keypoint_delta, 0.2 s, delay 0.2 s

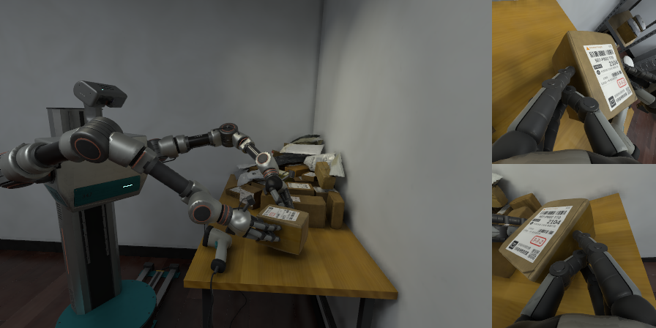R 87 368 717, 90 39 22, 11 27 -96, 0, tips 0 25 136, 23 7 155, 0 33 156, -23 6 155. L 150 355 839, 26 61 -75, -69 -42 -59, 0, tips 0 -25 136, 23 -8 155, 0 -33 156, -23 -8 155. Base. Camera 474, 1 21 98, 100 -2 0

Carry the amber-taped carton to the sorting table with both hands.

R502527505499498502499498503t500507495i500490497m500486498r500489497 L498527496497499499498499499t500492493i500513495m500513498r500512495 B500500500
